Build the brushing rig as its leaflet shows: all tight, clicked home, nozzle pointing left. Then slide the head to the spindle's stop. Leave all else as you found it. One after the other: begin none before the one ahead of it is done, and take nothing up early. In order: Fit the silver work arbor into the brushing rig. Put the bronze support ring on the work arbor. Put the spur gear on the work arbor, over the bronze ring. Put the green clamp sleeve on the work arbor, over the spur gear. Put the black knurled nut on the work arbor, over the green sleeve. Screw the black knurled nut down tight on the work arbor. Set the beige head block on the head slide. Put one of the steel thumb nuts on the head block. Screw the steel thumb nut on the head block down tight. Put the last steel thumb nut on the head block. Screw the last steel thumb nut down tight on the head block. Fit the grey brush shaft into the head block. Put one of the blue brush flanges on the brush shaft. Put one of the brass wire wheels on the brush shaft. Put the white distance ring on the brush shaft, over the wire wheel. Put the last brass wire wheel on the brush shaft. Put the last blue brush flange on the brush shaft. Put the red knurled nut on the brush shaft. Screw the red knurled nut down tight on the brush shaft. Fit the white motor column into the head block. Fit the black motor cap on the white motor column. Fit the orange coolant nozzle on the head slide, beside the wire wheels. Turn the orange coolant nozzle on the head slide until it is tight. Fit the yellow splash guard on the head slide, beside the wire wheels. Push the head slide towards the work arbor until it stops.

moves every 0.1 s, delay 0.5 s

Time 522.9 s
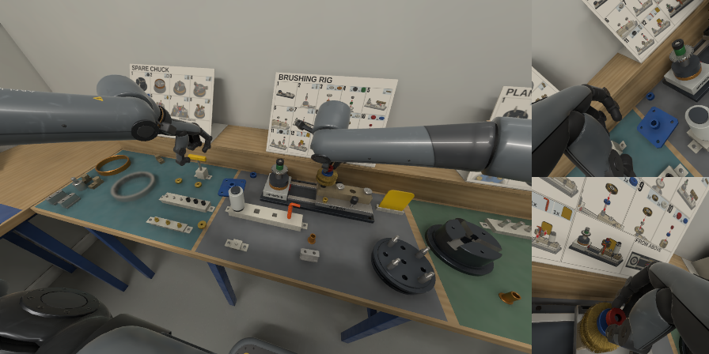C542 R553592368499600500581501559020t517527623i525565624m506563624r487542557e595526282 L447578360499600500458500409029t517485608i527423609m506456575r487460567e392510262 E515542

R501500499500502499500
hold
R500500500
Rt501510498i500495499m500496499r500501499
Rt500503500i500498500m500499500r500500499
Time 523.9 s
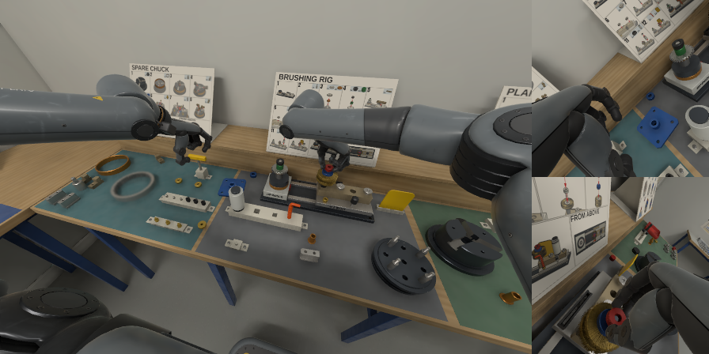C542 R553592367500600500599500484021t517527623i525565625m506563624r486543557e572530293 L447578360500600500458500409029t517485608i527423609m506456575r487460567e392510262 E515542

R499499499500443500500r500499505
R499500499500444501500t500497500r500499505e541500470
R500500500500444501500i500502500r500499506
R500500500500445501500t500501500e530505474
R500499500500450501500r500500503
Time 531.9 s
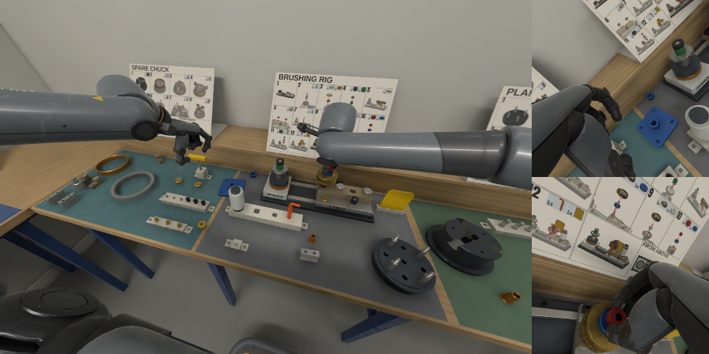C542 R553592368498600500565501576020t517527623i525565624m506563624r487541558e598529281 L447578360499600500458500409029t517485608i527423609m506456575r487460567e392510262 E515542

hold
hold
hold
hold
Rt502511498i500495499m500495499r500501500
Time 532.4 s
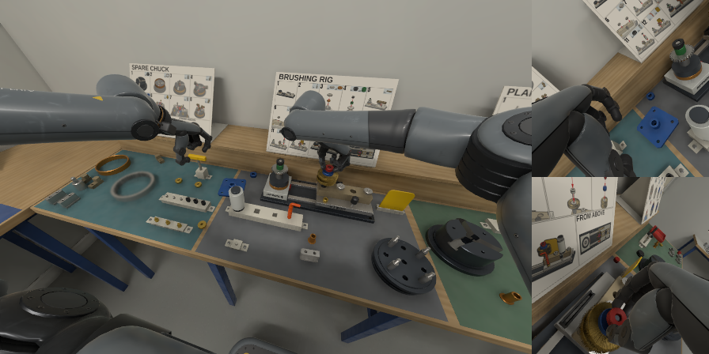C542 R554592367499600500599501485020t516528623i525565624m506564624r487542557e575531293 L447578360499600500458500409029t517485608i527423609m506456575r487460567e393510262 E515542

R501499500500496500500t501504499i500498499m500498499e499491498
R501499500500477500500t500499500i500501500m500501500r500499500e512480490
R501500500500456500500t500499500i500501500r500499500
R501500499500446501500t499498500i500502500m500502500
R500500499500444501500t500498500i500502500m500502500
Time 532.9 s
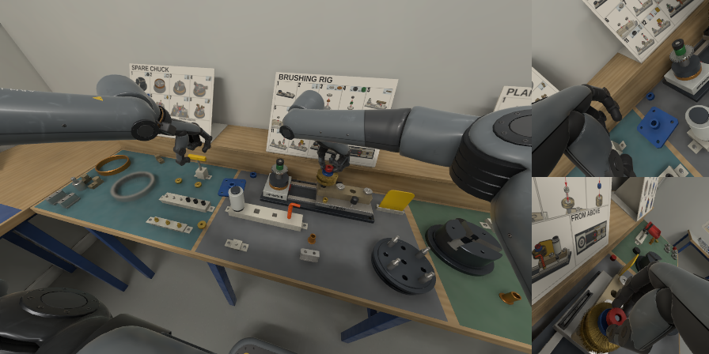C542 R553593367500600500599500484020t516528623i525565624m506564624r487542557e573530293 L447578360499600500458500409029t517485608i527423609m506456575r487460567e392510262 E515542

R500500500500444501500t500495500i501505500m500507500r500500502
R499500500500444501500t500495500i500505500r500499505
R498500500500443501500r500498506e537502471
R499500499500444501500t500499500i500502500m500502500r500499506
R500499499500449501500r500500505
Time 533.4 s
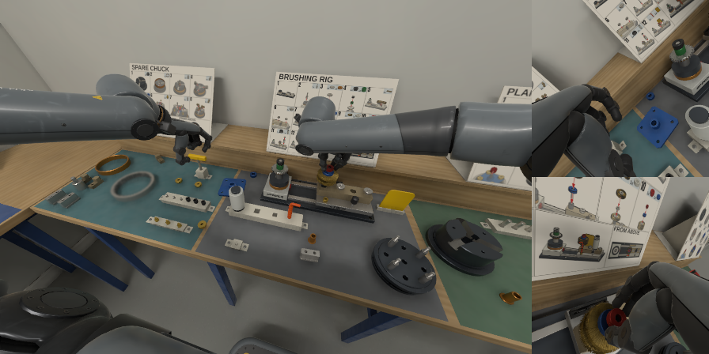C542 R554592368500600500593500537024t517525623i525566624m506565624r487542557e584523287 L447578360500600500458500409029t517485608i527423609m506456575r487460567e392510262 E515542

R500500500500454501500
R500499501501457501500
R501499501500460501500r500500501
R500499501500461501500e505523504
R498499500500459501500e503540512
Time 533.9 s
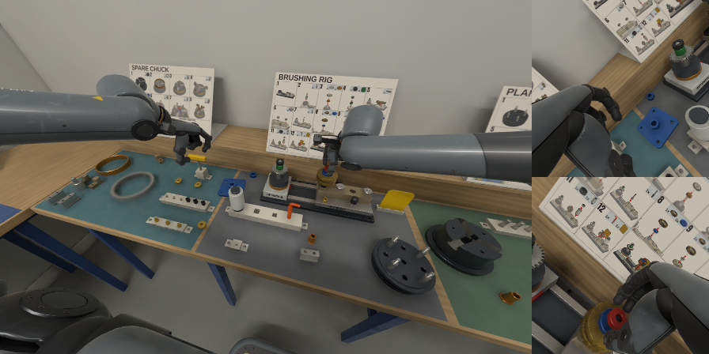C542 R553592367501600499506501600036t516520623i526572624m506573624r487540564e604524273 L447578360500600500458500409029t517485608i527423609m506456575r487460567e392510262 E515542

R500500500499455501500e495549520
R501501500499451501500t500504500i500497500m500497500
R501501499499447501500t500510500i499491500m500491500
R499499499499452501500t500503500i500499500m500499500
R498500499499472500500i500500501m500499500
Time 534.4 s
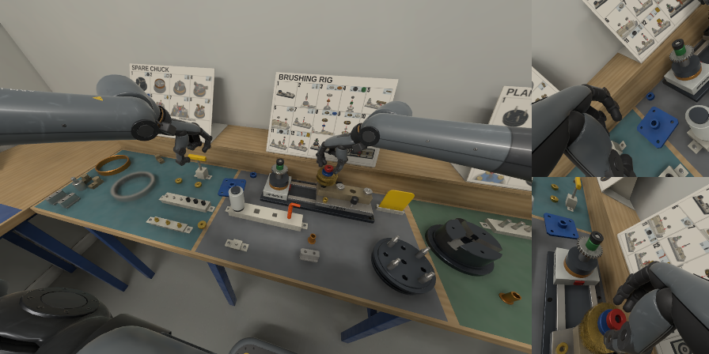C542 R553592367501600500435500576036t516520623i526573624m506573624r487540567e609530270 L447578360500600500458500409029t517485608i527423609m506456575r487460567e392510262 E515542

R499500499499498499500i500497500m500496500
R501500499500526499500t501505499i500497499m500497499
R502500499500546499500t501512498i500495499m500495499r500500497e536488470
R501500499500550500500t502517496i500494498m500495498
R500499500501548500500r500500497e521472474
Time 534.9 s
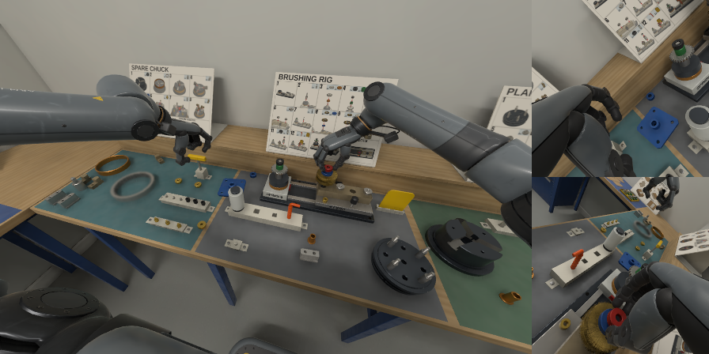C542 R553592367499600500400499505025t517526624i525567625m506567624r487540567e598547284 L447578360499600500458500409029t517485608i527423609m506456575r487460567e392510262 E515542

R498500501501546500500i499492498m500493498r500500497
R499500501501544501500r500500497
R499499500501542501500r500500497e501483493
R500500500500542500500r500500497
R500500501500543499500e492490506
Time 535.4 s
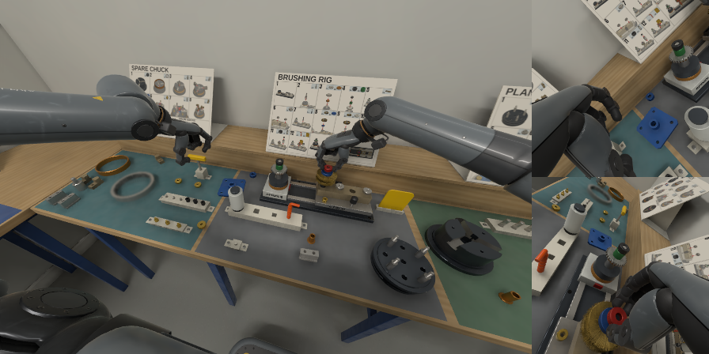C542 R553592367501600500413501549021t516528623i525566624m506566624r487540564e607544276 L447578360499600500458500409029t517485608i527423609m506456575r487460567e392510262 E515542

R500500501501547499500r500501497
R500500501501552499500
R501500501500555499500e471495527
R501500501500557499500m500493497r500501499
R501500501500557498500
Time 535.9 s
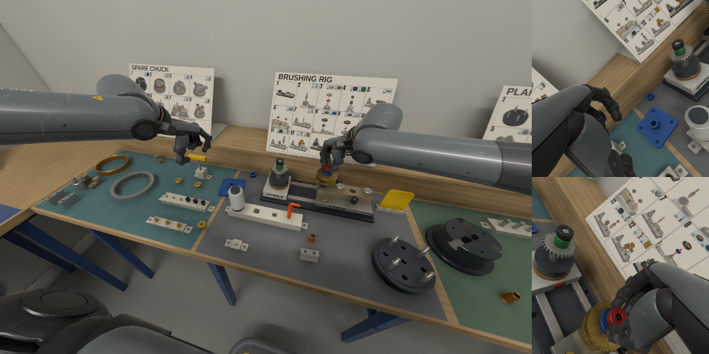C542 R553592367499600499483501599020t517528623i525565624m506565624r487540560e610533270 L447578360499600500458500409029t517485608i527423609m506456575r487460567e392510262 E515542

R501500501500557498500e455504530
R501499500500556499500
R501500499499557499500e449503523
R501500499499544499500e455497516
R500499499500522499500
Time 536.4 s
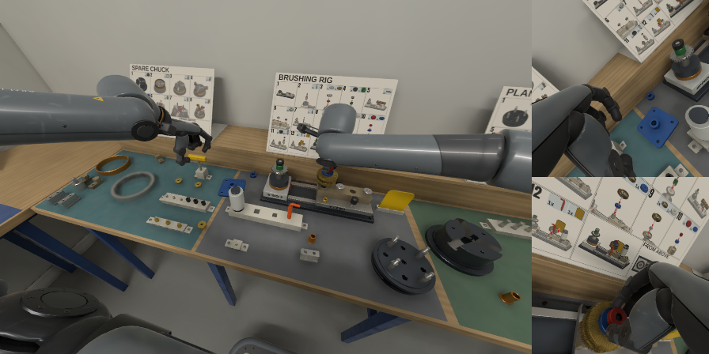C542 R553593368499600500573501569020t517528623i525565624m506564624r487542557e599531281 L447578360499600500458500409029t517485608i527423609m506456575r487460567e392510262 E515542

R500499499500506499500
hold
hold
Rt501507498i500497499m500497499e498496500
R500499500500495500500t501500500i500499500m500499500e500490498
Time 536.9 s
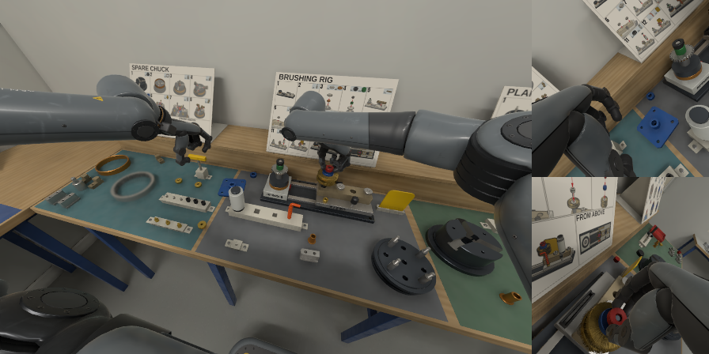C542 R554593367499600500599501485020t517528623i525565624m506564624r486542557e575532293 L447578360499600500458500409029t517485608i527423609m506456575r487460567e392510262 E515542

R500499501500476500500t500499500i500501500m500501500e514482490
R501500500500456500500t500499500i500502500m500502500
R501500499499446501500t499499500i500503500m500503500
R501500499500444501500t499498500i500503500m500503500
R500500499500444501500t500495500i500505500m500505500r500499504
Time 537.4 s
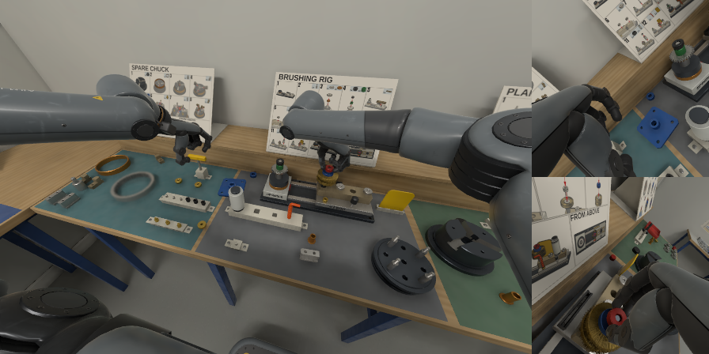C542 R554593367500600500599500484021t516527623i525565624m506564624r486542557e573531293 L447578360499600500458500409029t517485608i527423609m506456575r487460567e392510262 E515542

R499500499500444501500t500495500m500505500r500499505
R499500500500443501500i500504500r500500506e537503471
R499500500500444501500t500499500r500499506
R499499499500449501500
R500499500501454501500r500499503e514504486
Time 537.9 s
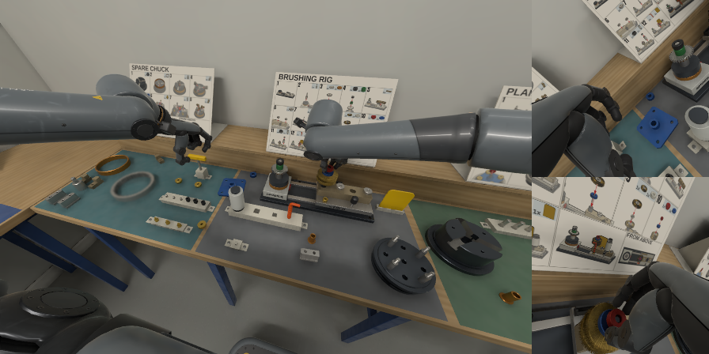C542 R553592368500600500577500563028t517524623i525568624m506568624r487542557e589524285 L447578360500600500458500409029t517485608i527423609m506456575r487460567e392510262 E515542

R500499501501457502500
R500500501500460501500r500500501
R500500500500461501500e504523506
R499499500500459501500e503541512
R500500500499455501500e495549519
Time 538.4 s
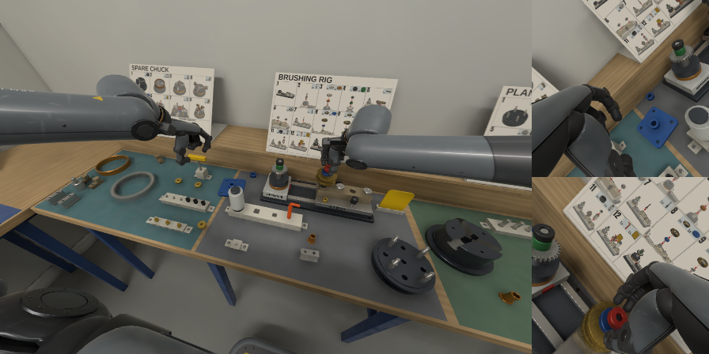C542 R553592367501600499489501599036t517520623i526573624m506572624r487540565e607526271 L447578360500600500458500409029t517485608i527423609m506456575r487460567e392510262 E515542

R501501500499452501500t500504500i500497500m500497500
R501500499499448501500t500509500i499492500m500491500
R499499499499452500500t500502500i500500501m500500501
R498500499499472500500i500501500m500500501
R499500499499498500500t500498500i500496500m500497500
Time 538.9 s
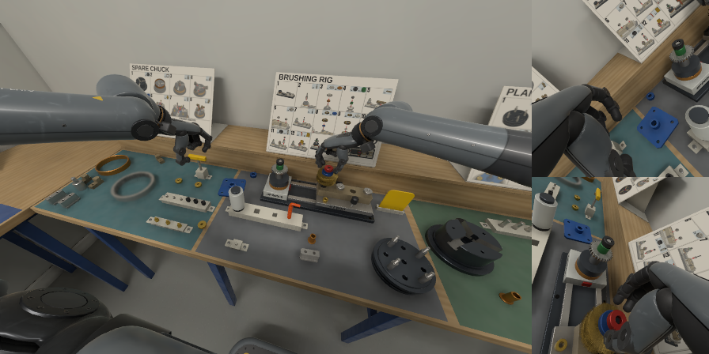C542 R553592367501600501423500564036t517520623i526573624m506573624r487540567e610536272 L447578360500600500458500409029t517485608i527423609m506456575r487460567e392510262 E515542

R502500499499527499500
R502500499500546499500m500495500e536490470
R501500499501550500500t500505499i500499499m500499499e533480467
R499500500501548501500t501511498i500497499m500496498r500500498
R499500500500546501500t501516496i500494498m500494497r500500497e513476481
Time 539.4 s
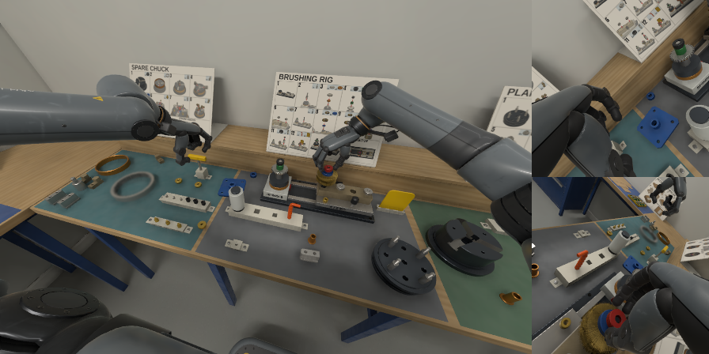C542 R553592367500600500400500498030t517523623i526571625m506569625r487540567e597548285 L447579360500600500458500409029t517485608i527423609m506456575r487460567e393510262 E515542

R499500500500543500500m500493498
R500500501501543500500i499493498m500493498r500500497
R500500501501543500500t502513497r500500497e496486500
R500500500501543500500m500493497
R500500501500546499500r500500497
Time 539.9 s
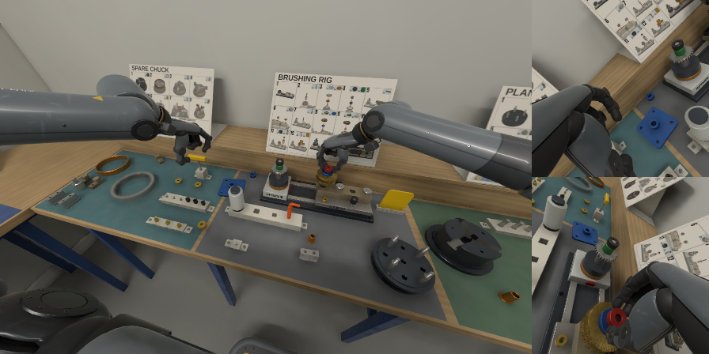C542 R553593368500600500428500570022t516527623i525565624m506565624r487540566e610541273 L447578360499600500458500409029t517485608i527423609m506456575r487460567e392510262 E515542

R501500501500551499500e480496521
R501500501501555499500
R501500501501557499500r500501498e465498530
R501500500500557499500
R501500500499556499500e455503530
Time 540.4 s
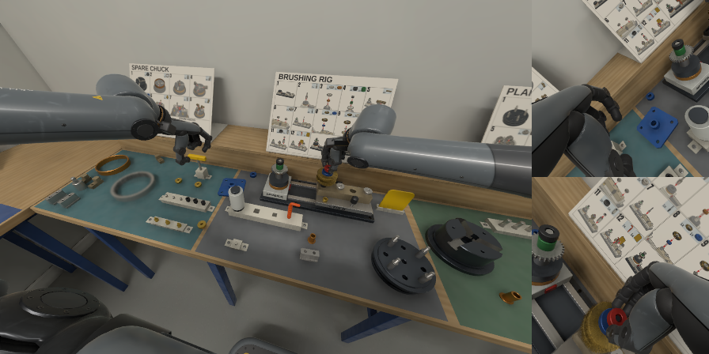C542 R553592367500600500500500600020t516527623i525564624m506564624r487540561e610533271 L447578360499600500458500409029t517485608i527423609m506456575r487460567e392510262 E515542

R501500500499556499500r500501499
R501501499499557499500e447499523
R500500499499544499500e454491514
R500499499500522499500
hold
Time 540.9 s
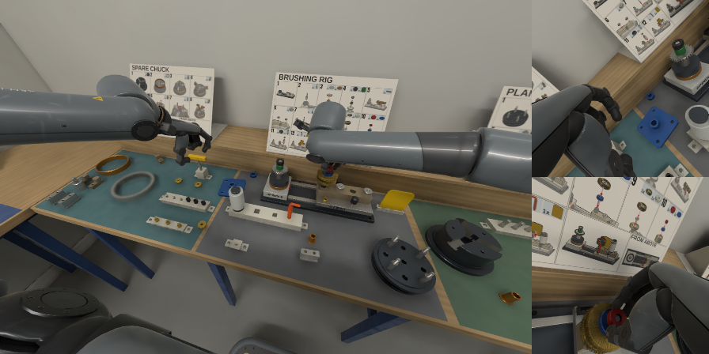C542 R554593368499600500585500552020t516527623i525564624m506564624r487541558e595532284 L447578360499600500458500409029t517485608i527423609m506456575r487460567e392510262 E515542

hold
hold
hold
hold
Rt501507498i500497499m500497499
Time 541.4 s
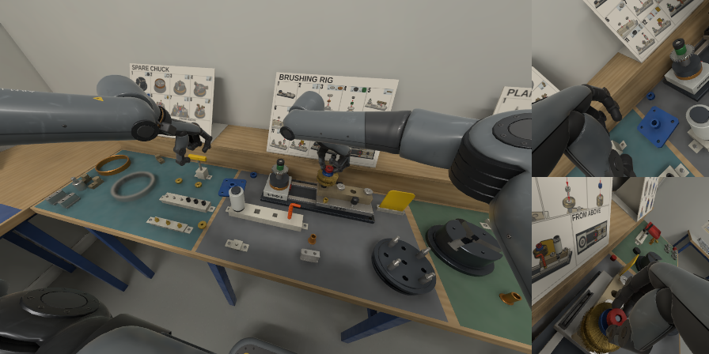C542 R554593367500600500599500483020t516527623i525564624m506564624r487542557e574531293 L447579360500600500458500409029t517485608i527423609m506456575r487460567e393510262 E515542

R500500500500496500500t500499500i500499500m500499500e498491498
R500500500500476500500i500501500m500501500e512479490
R501500500500456500500t500499500i500502500m500502500
R501500499499446501500t500499500i500503500m500503500
R500500499500444501500t500498500i500503500m500503500
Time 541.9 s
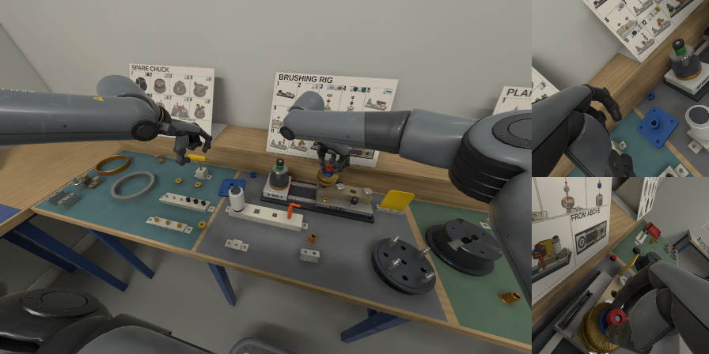C542 R554593367500600500599500484020t516527623i525564624m506564624r487542557e574532293 L447579360500600500458500409029t517485608i527423609m506456575r487460567e392510262 E515542

R500500499500444501500t500495500i500505500m500506500r500499503
R499500500500444501500t500495500i500505500m500506500r500499505
R498500500500444501500t500497500r500499505
R499499499500445501500t500500501r500499506e530504474
R500499499500449501500t500501500
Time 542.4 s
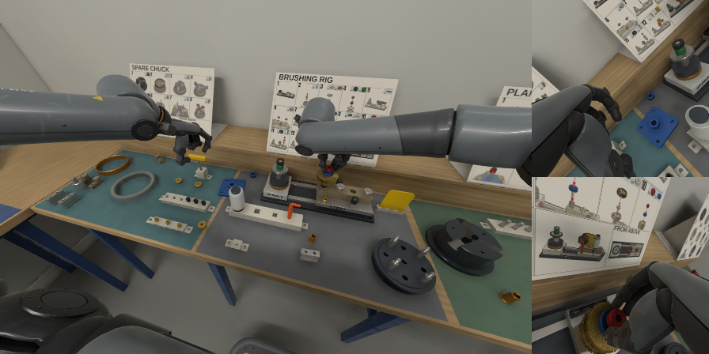C542 R554593368500600499588500547026t517524623i525567624m506566624r487542557e584524287 L447578360500600500458500409029t517485608i527423609m506456575r487460567e392510262 E515542

R500499500501454501500i500501500r500500503
R500500501500457502500
R501499501500460501500r500500501
R500500501500462501500e504523505
R500500500500460501500t500505500i500496500m500495500e502538512
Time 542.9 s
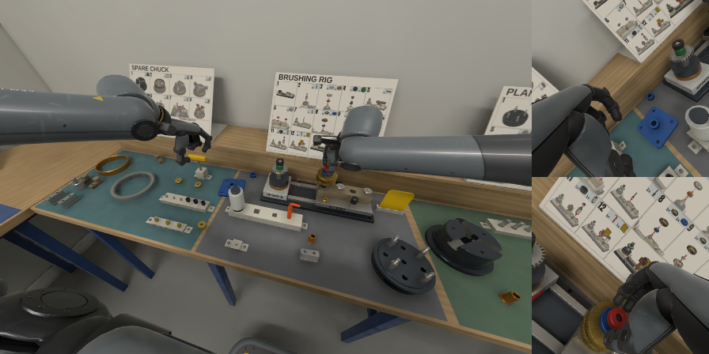C542 R553593367501600499506501600036t516520624i526572624m506573624r487540564e604525273 L447578360500600500458500409029t517485608i527423609m506456575r487460567e392510262 E515542

R500500500499455501500t500510500i499490500m500490500
R500500500500458501500t500503500i500500501m500499500
R499500500500475501500i500500501m500499500
R499500499499498500500t500497500i500497500
R500499500499524499500t500503500i500496499m500498500e509484487
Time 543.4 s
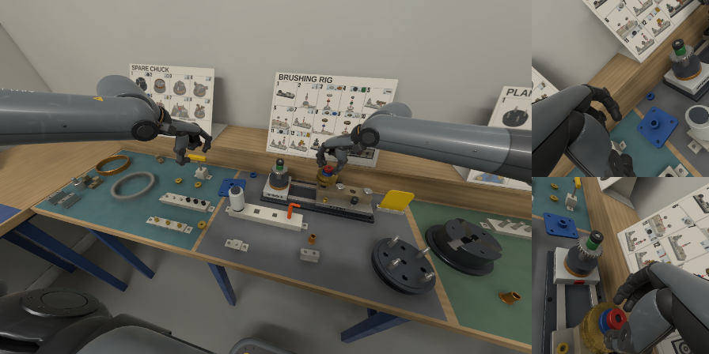C542 R553593367501600500435500576035t517521623i526573624m506573624r487540566e610531270 L447578360500600500458500409029t517485608i527423609m506456575r487460567e392510262 E515542

R501499500500542499500t501508499i500495499m500496499r500500498e509460480
R500499499501544500500t501513497i500496498m500495498r500500497e500448482
R500500499501539500500i500495499
R500500501500537500500i500494499m500494499r500500497e492470493
R501499501500538500500r500500497
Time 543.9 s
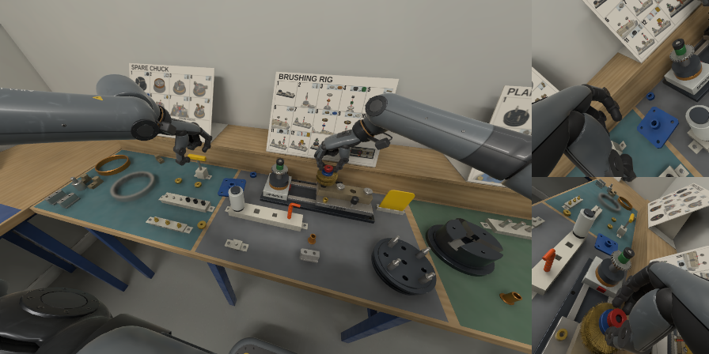C542 R553593367500600500411500545027t517524623i525567625m506568624r487540567e606542276 L447578360500600500458500409029t517485608i527423609m506456575r487460567e392510262 E515542

R501499501501539500500
R501500500501542500500m500495498r500500497
R500500500500548500500e480492516
R500500501500554499500
R500500501500556499500t502510498r500501498e463495527
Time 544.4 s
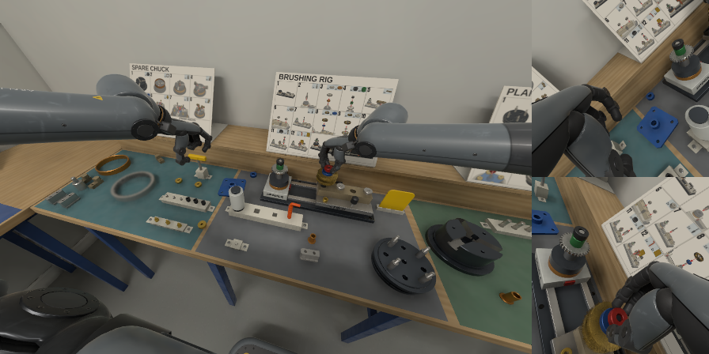C542 R553593367500600499465501594021t516528623i525565624m506566624r487540563e607522270 L447578360500600500458500409029t517485608i527423609m506456575r487460567e392510262 E515542

R501500501500557499500
R501500500500557499500e456504528
R501500499500556499500i500496499r500501499
R501500499500556499500
R500500499499552500500e458520521
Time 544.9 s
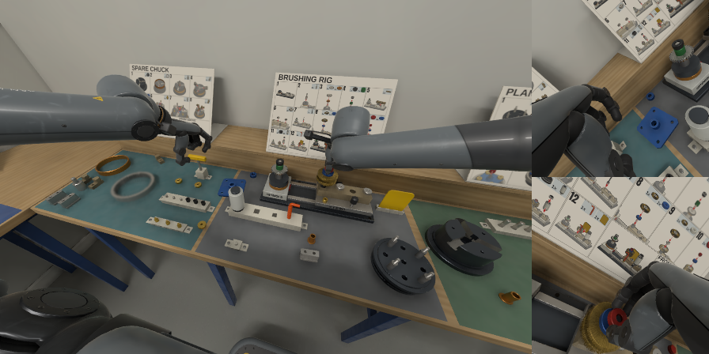C542 R553593368500600500550500587021t516527623i525564624m506565624r487540559e597518276 L447578360499600500458500409029t517485608i527423609m506456575r487460567e392510262 E515542

R499500499499531500500
R499500499499511500500t505511497m500498499r500501499
hold
hold
hold
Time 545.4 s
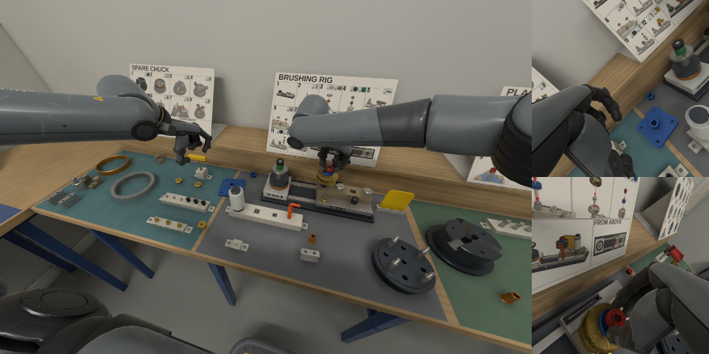C542 R554593368500600501599500511021t514527623i525564625m506564623r487542557e576522290 L447578360499600500458500409029t517485608i527423609m506456575r487460567e392510262 E515542

Rt503508499i500496499m500498500
R500500500500496500500t501502500i500499500m500499500
R501500500500477500500t500499500i500501500m500501500
R501500500500461501500t502506499i500497499m500499500r500497510
R500500499500470501500t503519495i499490497m500494498r500497508
Rt504531489i499484495m500487495r500499504
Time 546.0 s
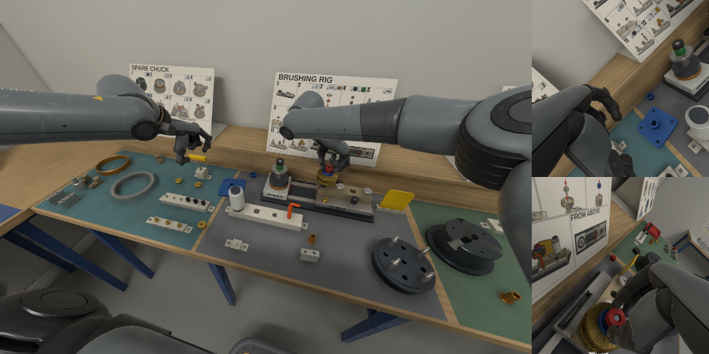C542 R554593368500600500599500484021t515527623i525565625m506564623r486543556e569525293 L447578360499600500458500409029t517485608i527423609m506456575r487460567e392510262 E515542

Rt504533487i499482494m500486494r500500497
Rt503533487i498481494m500486494r500500497
R500500500500501500500t504534485i498480493m500485493r500500497
Rt504534485r500500497
hold
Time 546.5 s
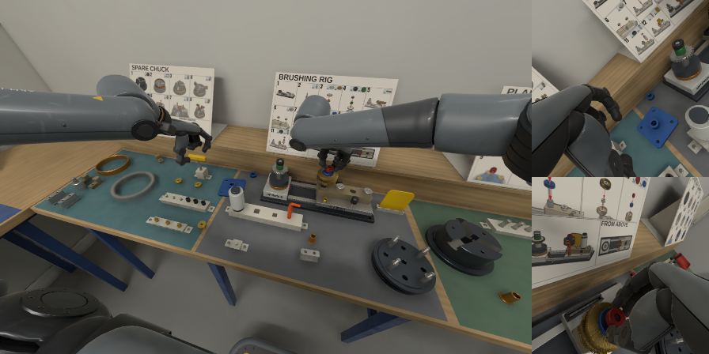C542 R554593368500600500597500523021t516527623i525566625m506564624r487540563e578520288 L447578360500600500458500409029t517485608i527423609m506456575r487460567e392510262 E515542

hold
Rt504534485r500501499
hold
R500500500500502500500
R500500500500510500500r500501499
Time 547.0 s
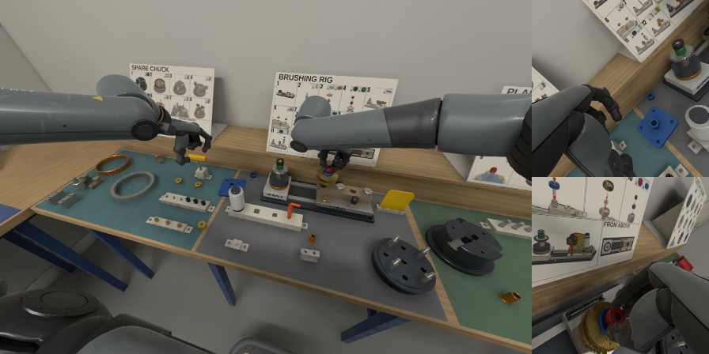C542 R554593368500600500597500523018t516529623i525565625m506563624r487541559e578520288 L447578360500600500458500409029t517485608i527423609m506456575r487460567e392510262 E515542

R500500500500519500500e484505507
R500500500500524500500t504531488i499482494m500486494r500501499
R500500500500525500500t505524492i499486496m500489496r500501499
R501500499500516500500t508527490i499486495m500487494
R501500499t510531488i499485495m500485494
Rt510533486i499485494m500484493
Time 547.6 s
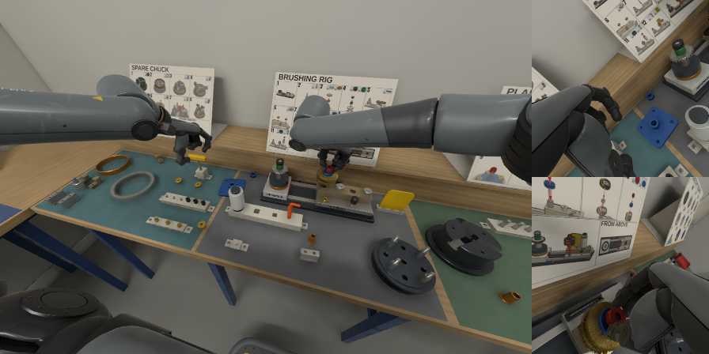C542 R553593368500600500599500517018t515529623i525565625m506564624r487542557e577521289 L447578360499600500458500409029t517485608i527423609m506456575r487460567e392510262 E515542

hold
Rt508526491i499489496m500488495
Rt503509498i500496499m500496499
R500499500500501500500t500499500i500501500m500501500
Rt500499500i500501500m500501500
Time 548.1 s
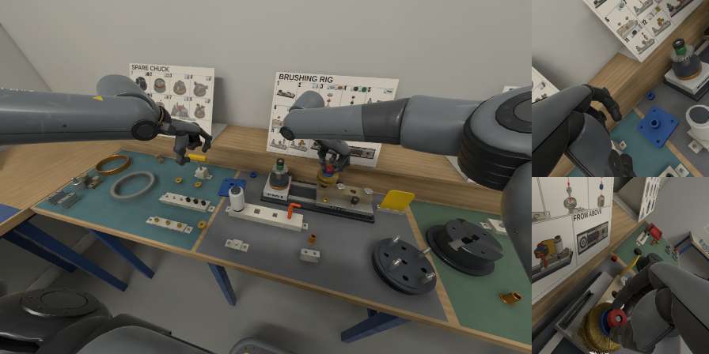C542 R554593367500600500599500485019t511528623i525563624m506564624r486543556e570525292 L447578360499600500458500409029t517485608i527423609m506456575r487460567e392510262 E515542

R499497500t500499500i500502500m500502500
R498487500t501499500i500502500m500502500
R496476499500498500500t501498500i500503500m500503500
R490475497500490500500t503492500i501509500m500509500r500498504
R482482495500481500500t504488500i501513500m500514500r500499505e504481491
R475491493500475500500t504485500i502516500m500516500r500499505
